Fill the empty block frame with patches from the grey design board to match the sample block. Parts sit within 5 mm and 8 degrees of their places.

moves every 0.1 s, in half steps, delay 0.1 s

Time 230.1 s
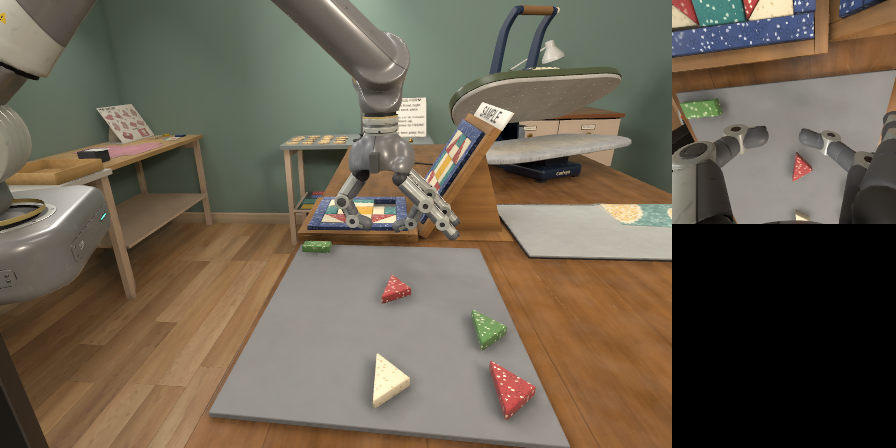C521 R517564416502600500597498477037t500469658i530624657m500529660r470624657e438437394

R500502485500462500500
R502504486500462500500
R502504486500464500500
R502504488500464500500
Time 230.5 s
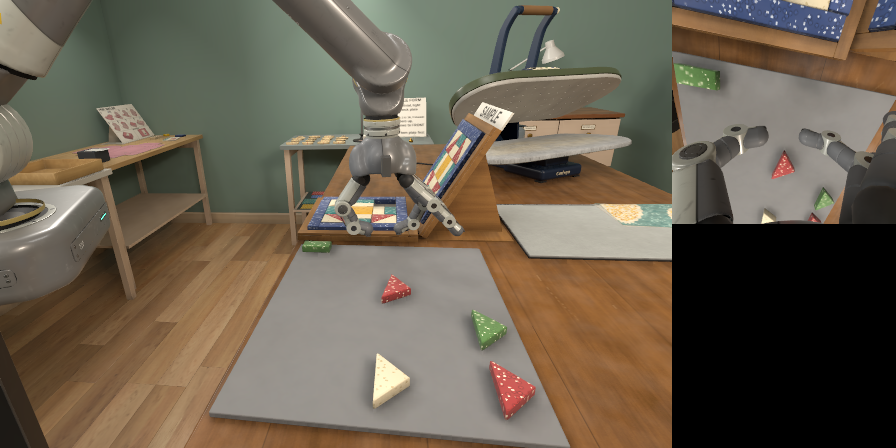C521 R517565413502600500600498506037t500469658i530624657m500529660r470624657e439437390

R500502487500464500500
R500502485500464500500
R502502486500462500500
R502504486500462500500
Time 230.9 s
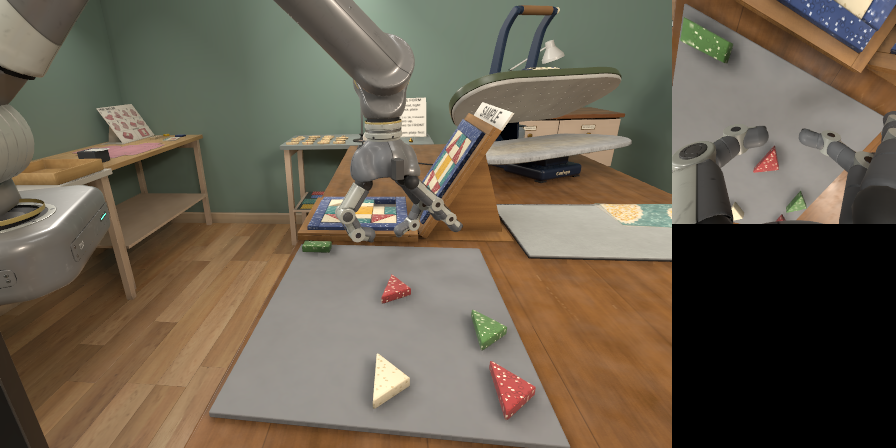C521 R517566410502600501594498534037t500469658i530624657m500529660r470624657e440437386

R500504485500464500500
R500502487500464500500
R500500487500464500500
R500500485499464502500
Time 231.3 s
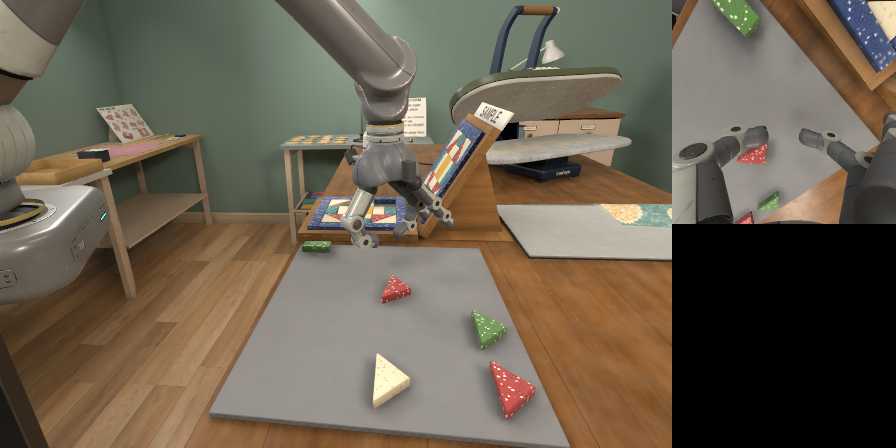C521 R517566407502600501580498559037t500469658i530624657m500529660r470624657e441437382

R502500486499464502500
R502500486500464500500
R502500488500462500500
R500500485500462500500
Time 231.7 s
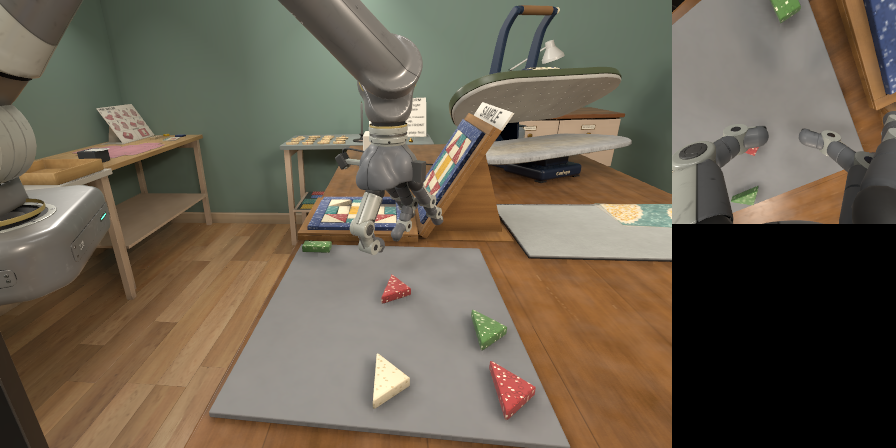C521 R518566404501600502560498580037t500469658i530624657m500529660r470624657e442438378

R502500486500464500500
R502500486500464500500
R502500488500464500500
R500500487500464500500
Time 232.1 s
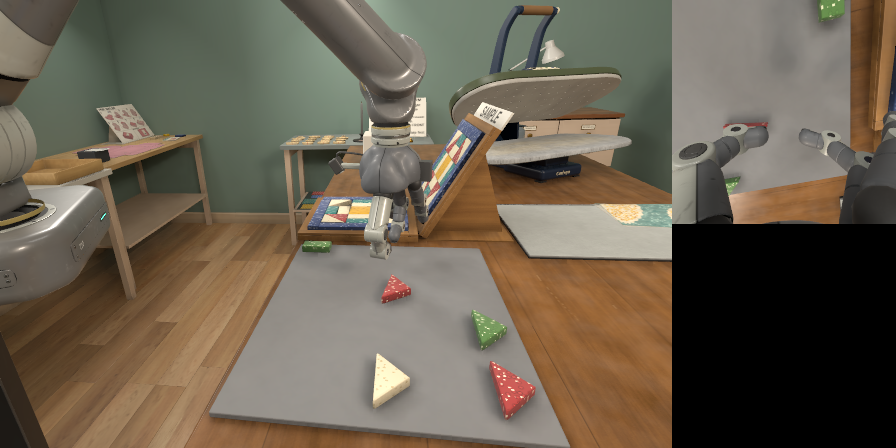C521 R518566401500600502535498594037t500469658i530624657m500529660r470624657e443438375

R500500487500464500500
R500500485500464500500
R502500486500464500500
R502500486500462500500
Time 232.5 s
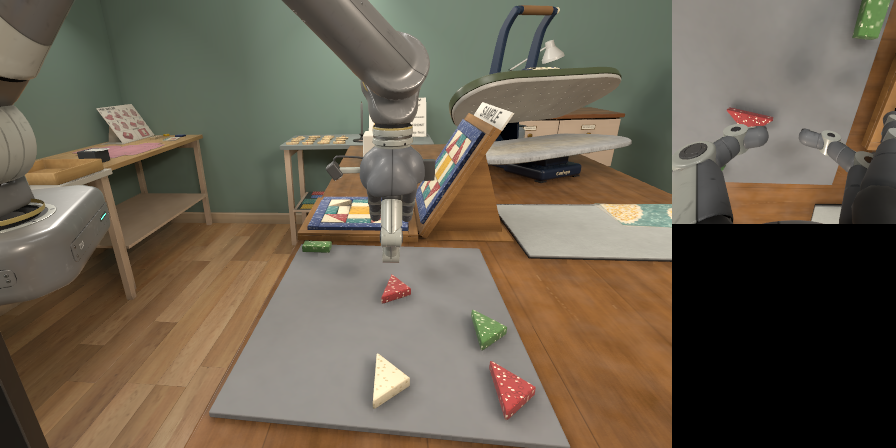C521 R518566398500600502507498600037t500469658i530624657m500529660r470624657e443438371

R502500488500462500500
R500500487500464500500
R500500487500464500500
R502500486500464500500
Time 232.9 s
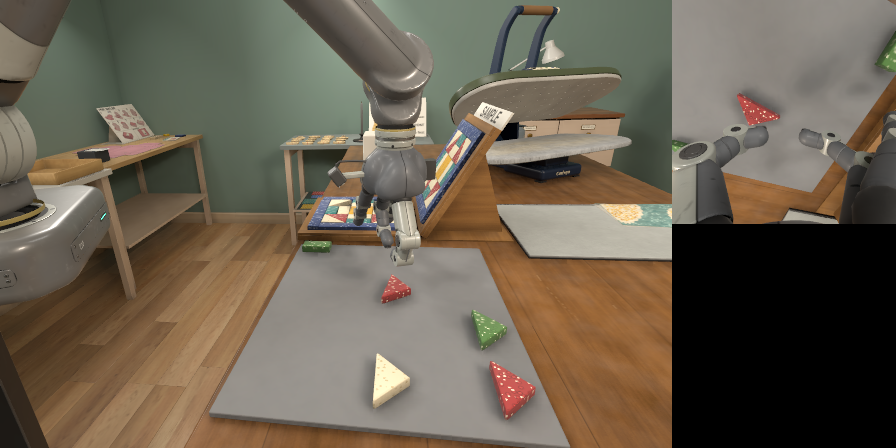C521 R518566395499600502477498597037t500469658i530624657m500529660r470624657e443439367

R502500486500464500500
R502500486500464500500
R500500487500462500500
R500500485500462500500
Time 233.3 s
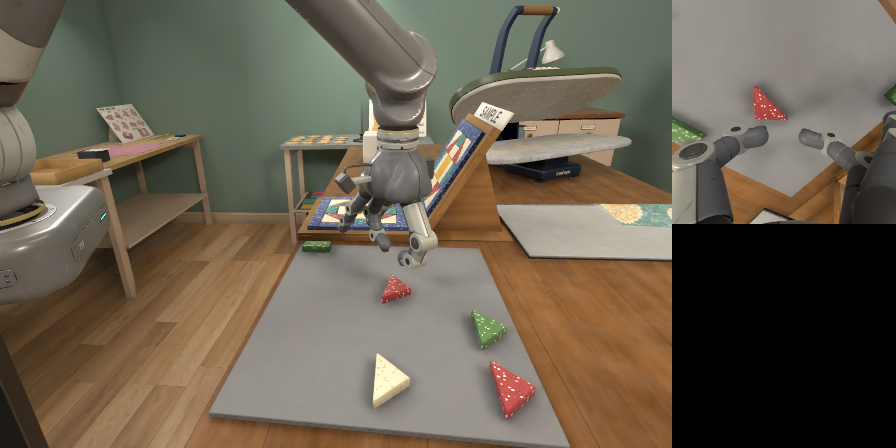C521 R519566392499600502450498587037t500469658i530624657m500529660r470624657e444440363

R502500486500464500500
R502500488500464500500
R502500488500464500500
R502500488500464500500
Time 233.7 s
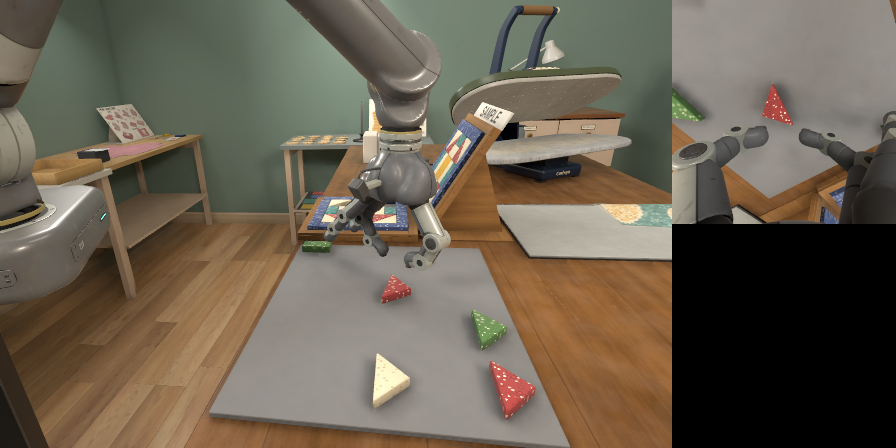C521 R519566389499600502428498569037t500469658i530624657m500529660r470624657e444440360

R502504486500464500500
R500508487500464500500
R500514487500466500500
R502516488500468500500
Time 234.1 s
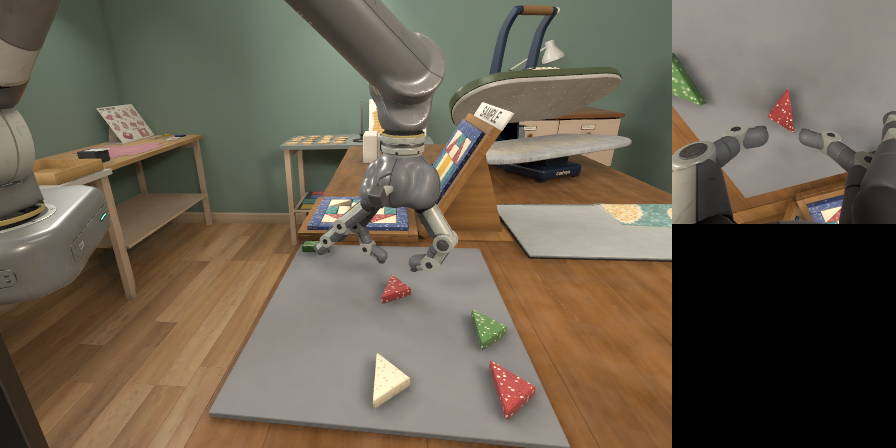C521 R519568386498600501411498546037t500469658i530624657m500529660r470624657e445442356

R501516490500474500500
R501514492500480500500
R499510496500488500500
R501506498500494500500
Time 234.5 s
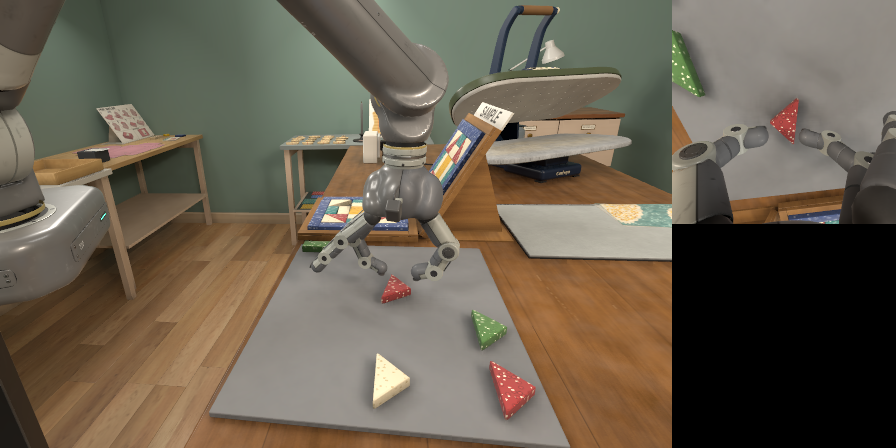C521 R519571384498600501405498532037t500469658i530624657m500529660r470624657e446444354

hold
hold
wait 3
R500506500500502500500
R498514499501504498500
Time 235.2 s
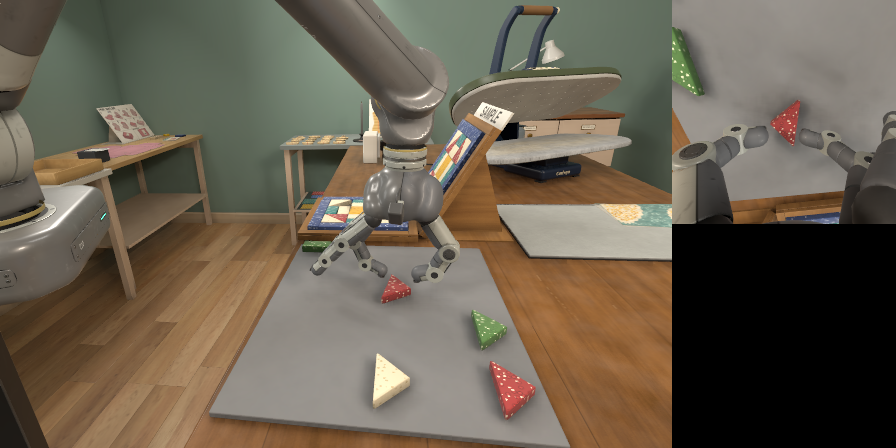C521 R519571384498600501405498531037t500469658i530624657m500529660r470624657e447444354

R498518499500504500500
R498516499
R500512500
R500508500
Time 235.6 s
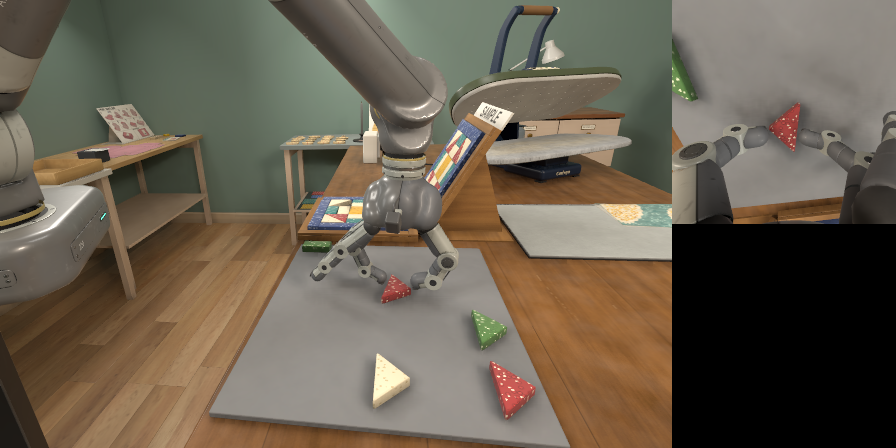C521 R519575384498600501406498533037t500469658i530624657m500529660r470624657e448446354

hold
hold
hold
Rt500507500m500495500
hold
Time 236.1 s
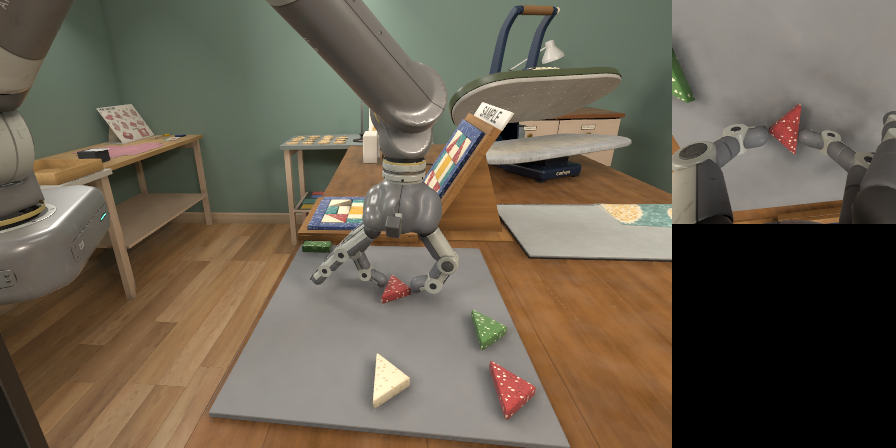C521 R519576384498600501406498533035t500470658i530624657m500528660r470624657e448446354

Rm500495500
Rt500499499m500499499
R500500500t500500498i500497503m500495497r500497502
Rt500501498i500493506m500494497r500493506
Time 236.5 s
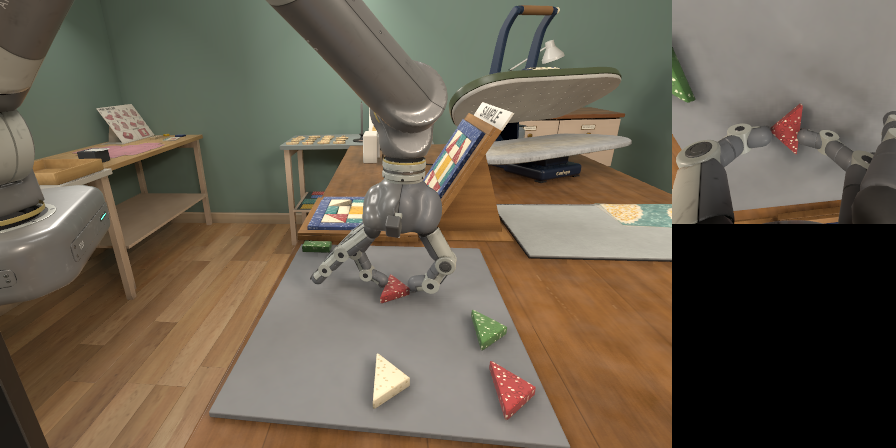C521 R519576384498600501406498533031t500472658i530624657m500526660r470623658e448446354

Ri500493506r500492506
R500496500t500503499i500492506m500496499r500492506
R500492500i500492506r500492506
R500484500i500492506r500492505
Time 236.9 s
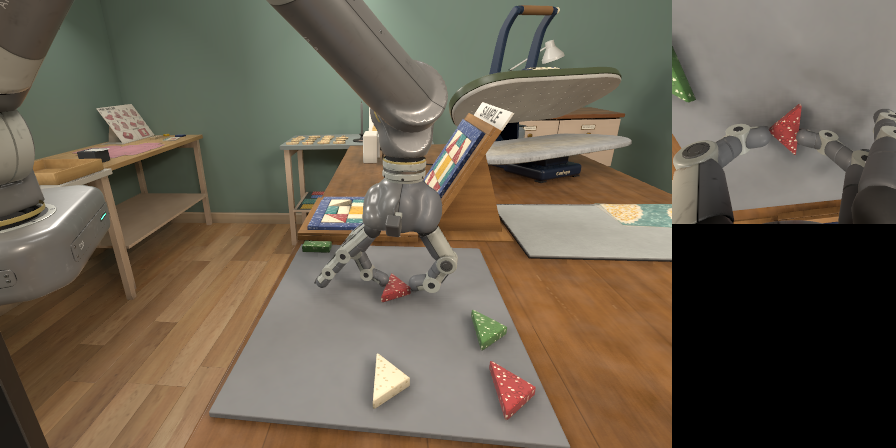C521 R519575384498600501406498533031t500472658i530615665m500526660r470614665e448445354

R499476504501502498500i500492505m500495498r500492505
R499466508i500493504r500492505
R495462522500504500500
R492462539499508502500i500496502r500496502
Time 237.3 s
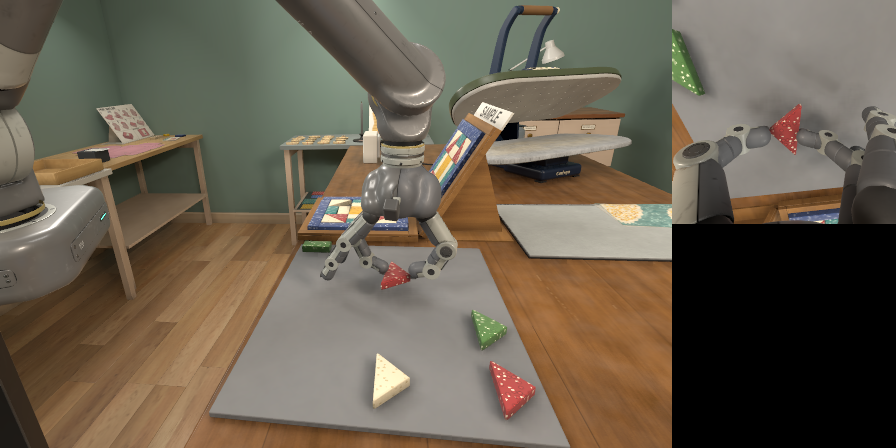C521 R519568387499600501406498535031t500472658i530606670m500526660r470605671e445442356

R489470562499510502500
R485482579500512500500
R484492591500514500500
R482498597500516500500
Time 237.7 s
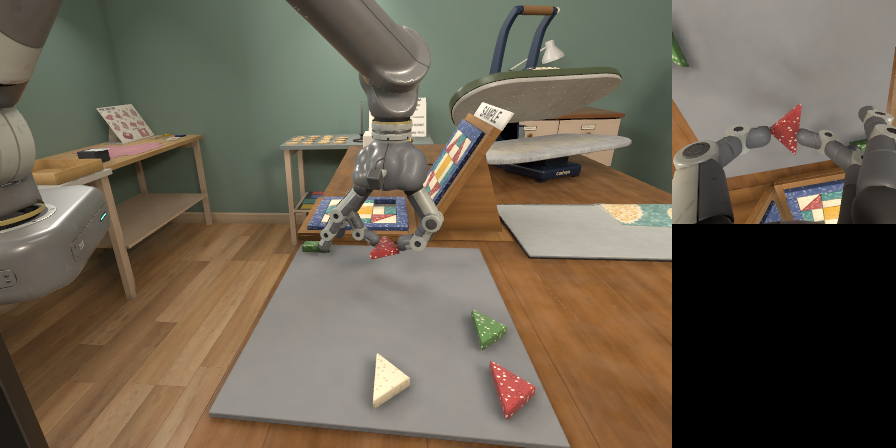C521 R516564403498600501410498543031t500472658i530604672m500526660r470603672e444440364

R481500599500516500500
R481500599500516500500
R481500599500516500500
R481500599500516500500
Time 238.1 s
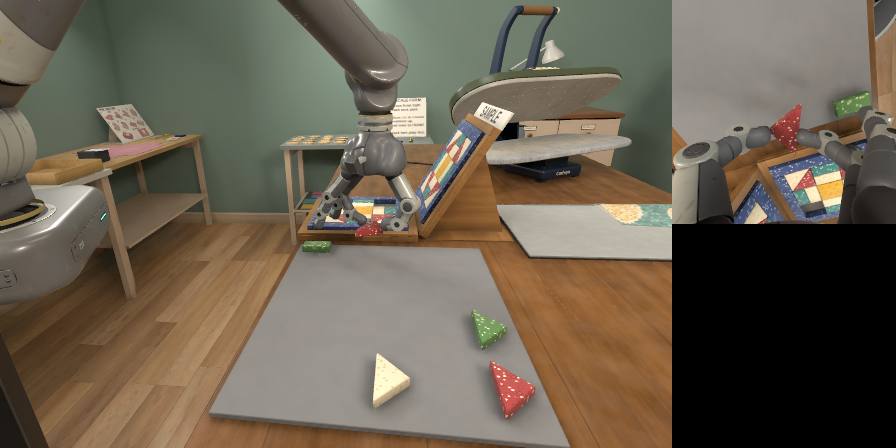C521 R512564425499600501416498554031t500472658i530603672m500526660r470603672e446441375

R481500599502516501500
R481498599503516499500
R482498597501516498500
R481500599500516500500
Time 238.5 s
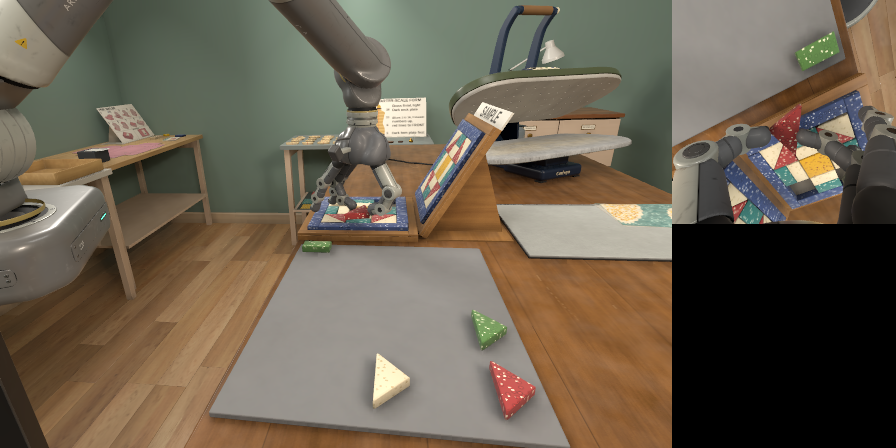C521 R508563447499600501424499565031t500472658i530603672m500526660r470603672e447444388

R481504599500516500500
R481506599503516499500
R481510595503516499500
R482516589500514500500
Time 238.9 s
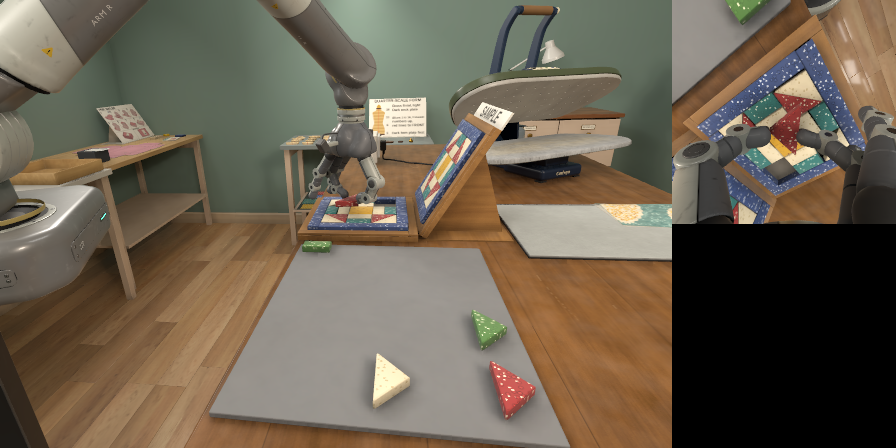C521 R504565469499600502433498574031t500472658i530603672m500526660r470603672e448449401

R487518575500512500500
R489516562501510498500
R491512541503506499500
R494508525502504501500
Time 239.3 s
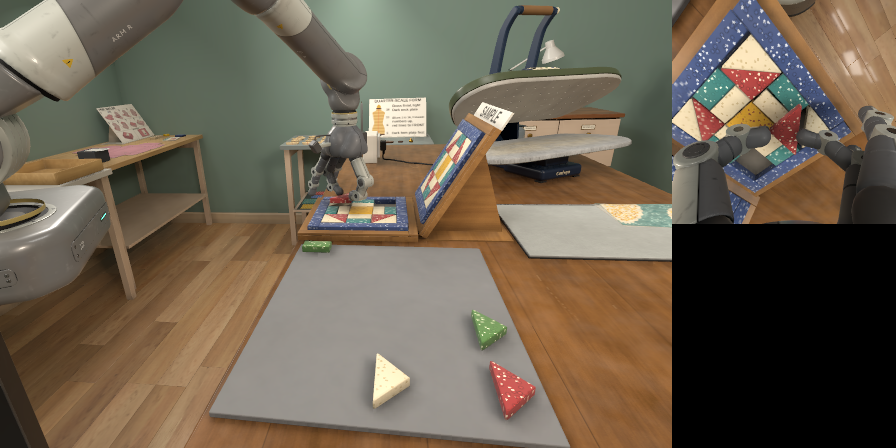C521 R501569483499600501439499579031t500472658i530603672m500526660r470603672e449456411

R498504512
hold
hold
hold
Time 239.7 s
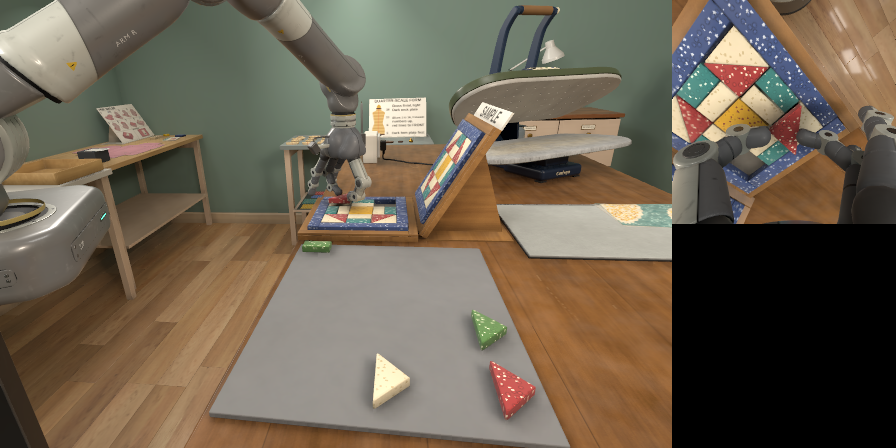C521 R501569485499600502439498580031t500472658i530603672m500526660r470603672e449457412

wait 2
R502502501t500502499m500496498r500501500
R504504501i500503499m500497499r500504498
R504510501i500505497r500506497
R502512501t500501500i500507496m500498499r500507496
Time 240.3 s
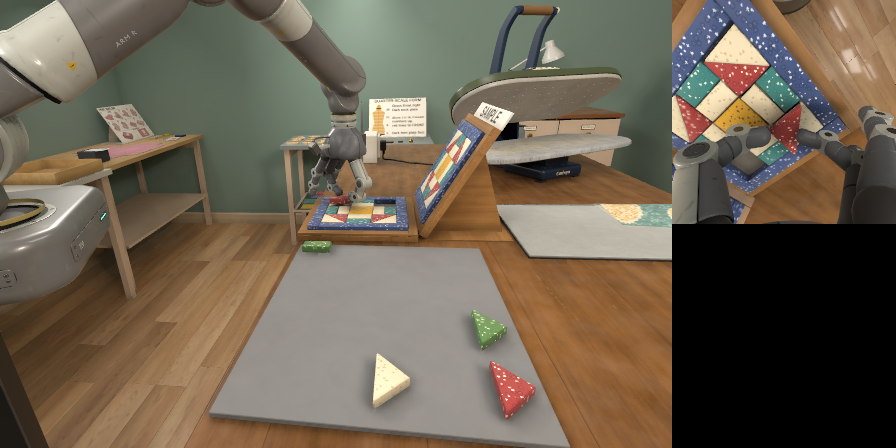C521 R502570485499600502439498580031t500472658i530605671m500526660r470605671e450457412

R500512500501502498500i500507495r500507496
R498512499i500507496r500506496
R498508499500500500500i500506496r500506496
R500504500i500504497m500499500r500505496
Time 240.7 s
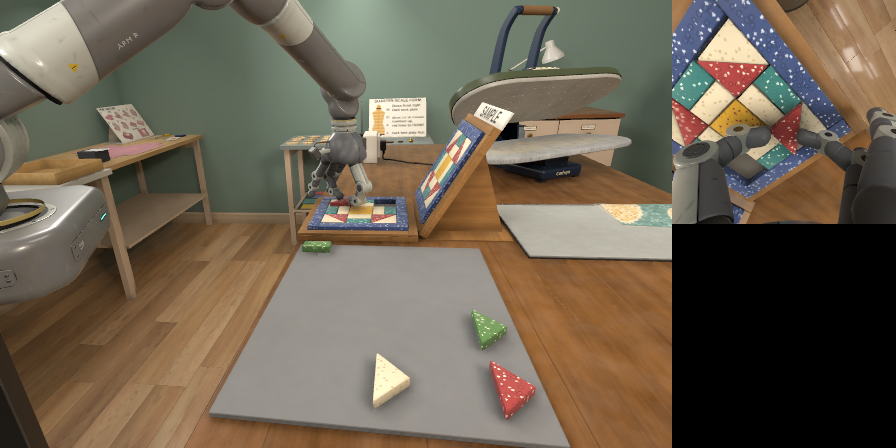C521 R501573485500600502440498580031t500471658i530614665m500525660r470613666e450458413

Ri500503498
Ri500503498r500503498
R500500500
Ri500503497r500501499
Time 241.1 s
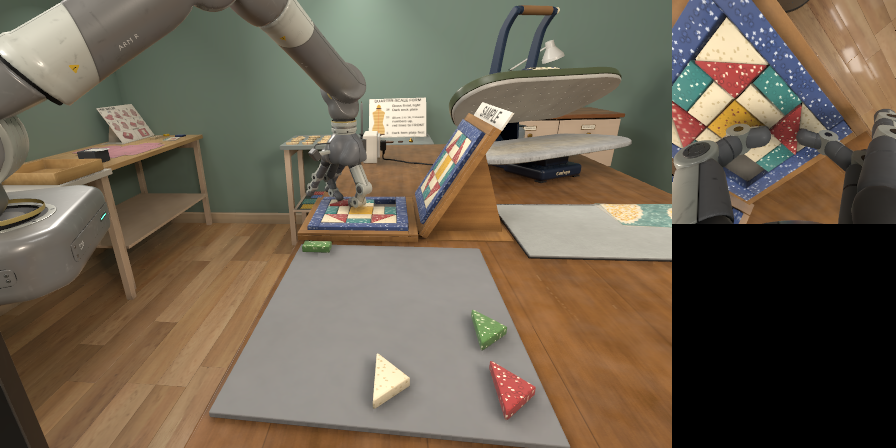C521 R501573485499600502440498580031t500472658i530619662m500526660r470619662e450458413

Ri500502498
Rt500501500i500501499m500499500
Rt500499500i500501499m500501500
Rt500497500m500502500
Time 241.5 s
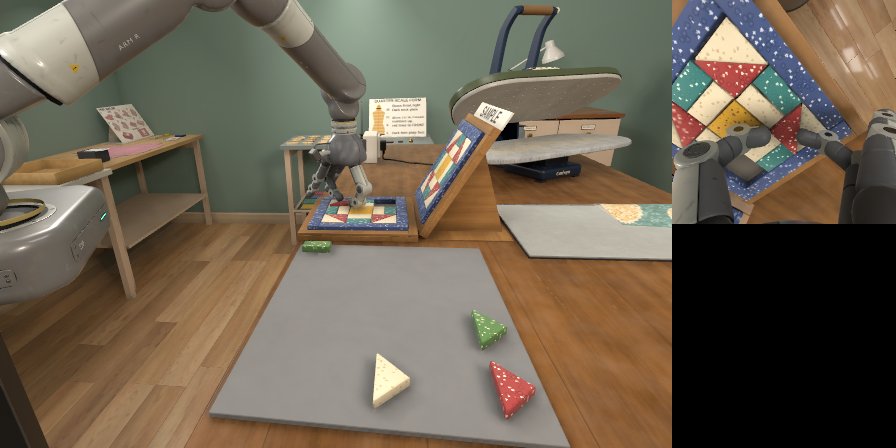C521 R502573485499600502440498580031t500472658i530617664m500526660r470618662e450458413

Rm500503500
Ri500505496r500503498
Ri500505496r500504497
Ri500508493r500504496
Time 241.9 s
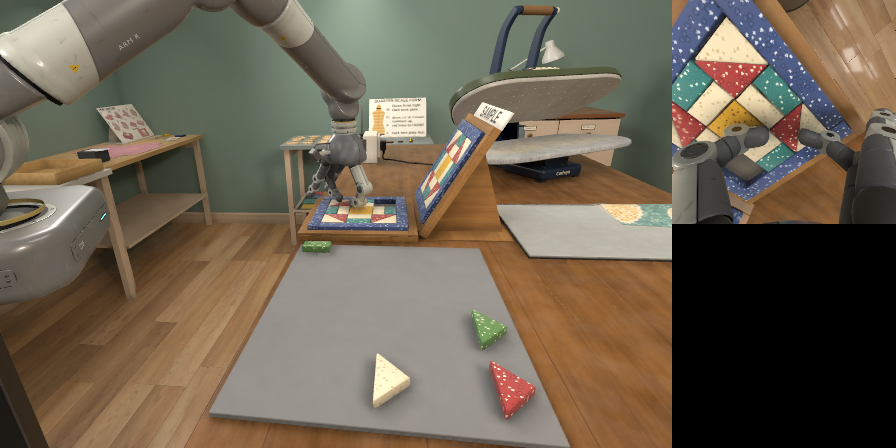C521 R502573485499600502440498580036t500469658i530617664m500528660r470621660e450458413

R500498500r500503497
R500488500
R500478500i500505496
R500470494500502500500
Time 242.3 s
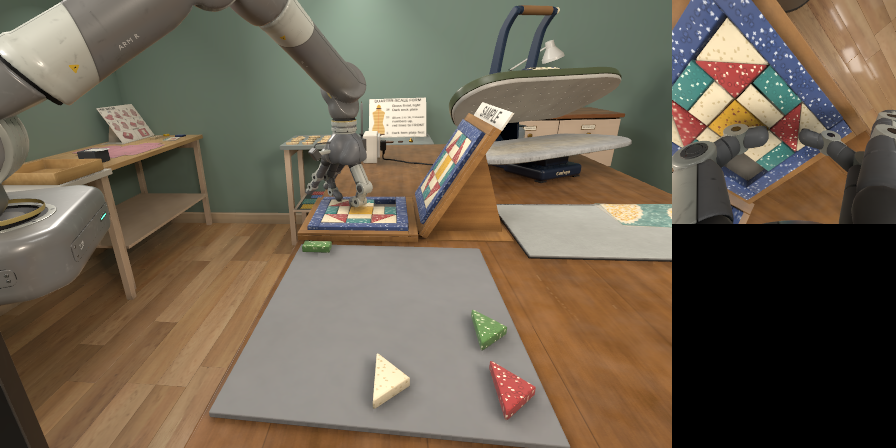C521 R502571485499600502440498580037t500469658i530621660m500529660r470624657e450457412

R500468485500506500500i500503497
R503478471500512500500
R504492455500518500500e499480470
R507500437500526500500
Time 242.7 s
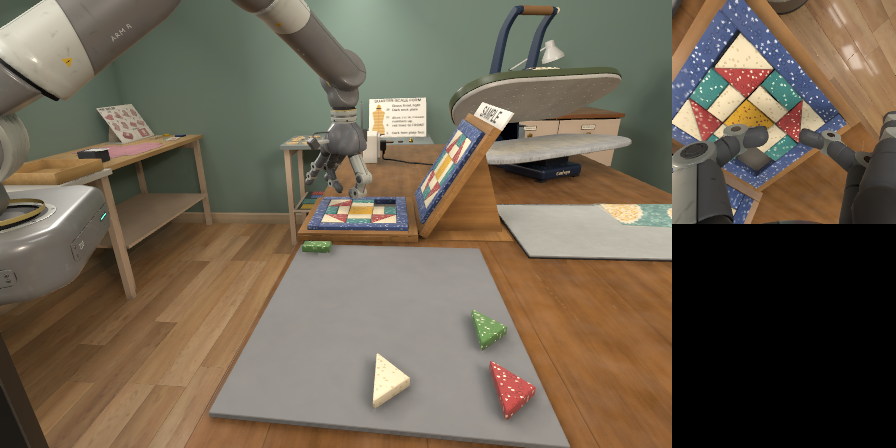C521 R502566480500600502446498584037t500469658i530624657m500529660r470624657e448452408

R510500423500532500500
R510498415499536502500
R511500411499536502500
R514500410500538500500
